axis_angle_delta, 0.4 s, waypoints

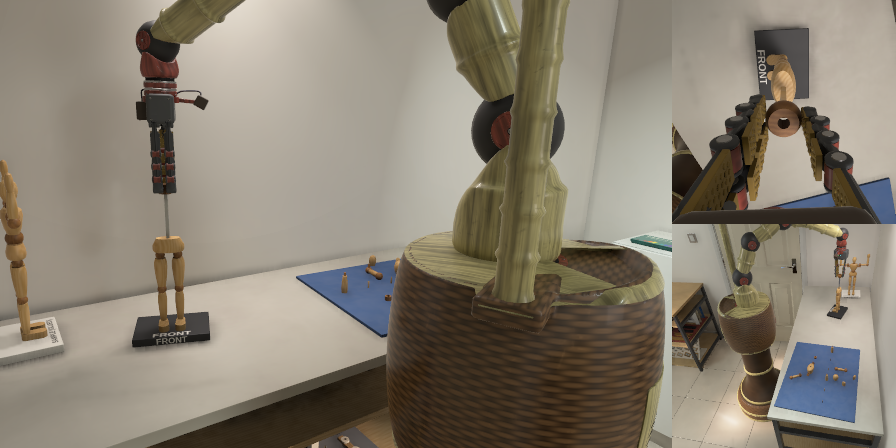R 723 83 1166, 1 0 -100, 74 -67 0, 30. Base. Camera -144 776 1341, 52 -82 -24, -84 -54 3

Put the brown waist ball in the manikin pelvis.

position: -0.1 0.0 -3.4; gripper: 0.0
base: 0.0 0.0 0.0
